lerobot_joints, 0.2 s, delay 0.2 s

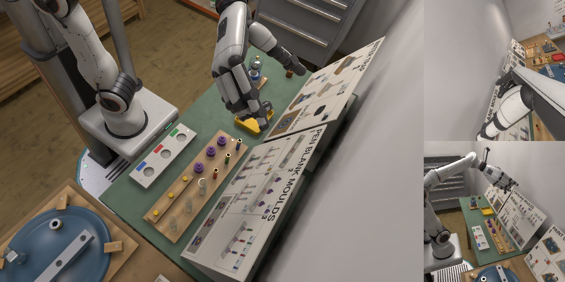R joints -27 -17 97 -85 87 118, 593 29 406, 87 5 -50, 3 -100 -5, 118, tips 21 -16 175, 25 148 177, 6 99 166, -17 106 170, -38 125 154. Torso joints 297. Camera 673 -351 802, -27 45 -85, 81 58 6
{"j1.pos": -26.9, "j2.pos": -16.8, "j3.pos": 96.8, "j4.pos": -84.6, "j5.pos": 86.5, "j6.pos": 117.8, "grip.pos": 86, "thumb_x.pos": 21.3, "thumb_y.pos": -15.5, "thumb_z.pos": 175.3, "index_x.pos": 25.2, "index_y.pos": 148.1, "index_z.pos": 176.7, "middle_x.pos": 6.3, "middle_y.pos": 98.9, "middle_z.pos": 165.5, "ring_x.pos": -17.2, "ring_y.pos": 106.3, "ring_z.pos": 169.8, "little_x.pos": -38.4, "little_y.pos": 125.4, "little_z.pos": 153.8, "t1.pos": 296.5}

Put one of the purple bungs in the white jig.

{"j1.pos": -26.9, "j2.pos": -16.8, "j3.pos": 96.8, "j4.pos": -84.6, "j5.pos": 86.6, "j6.pos": 117.8, "grip.pos": 71, "thumb_x.pos": 21.2, "thumb_y.pos": -15.5, "thumb_z.pos": 175.3, "index_x.pos": 21.7, "index_y.pos": 148.4, "index_z.pos": 175.9, "middle_x.pos": 8.5, "middle_y.pos": 61.9, "middle_z.pos": 108.6, "ring_x.pos": -14.8, "ring_y.pos": 56.5, "ring_z.pos": 95.0, "little_x.pos": -31.2, "little_y.pos": 55.2, "little_z.pos": 87.7, "t1.pos": 296.5}
